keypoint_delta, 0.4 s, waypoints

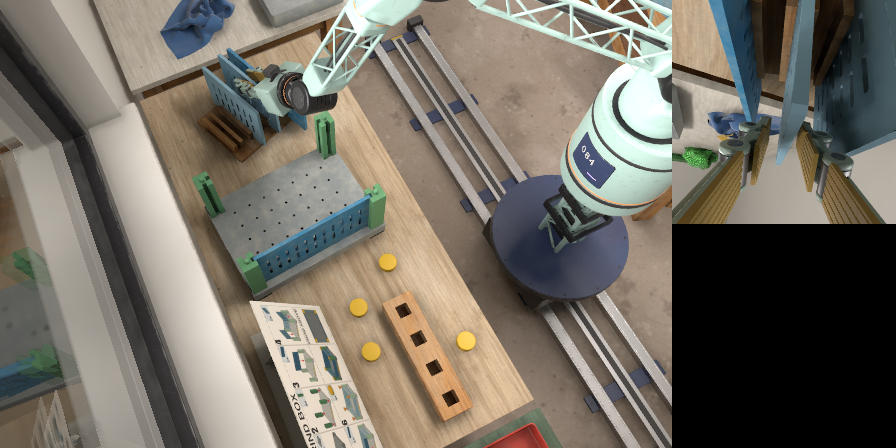R -282 1380 1045, -59 57 57, -70 0 -72, 34. Camera 1545, -2 92 40, 100 3 0

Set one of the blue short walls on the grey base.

R500499500476501475523502523
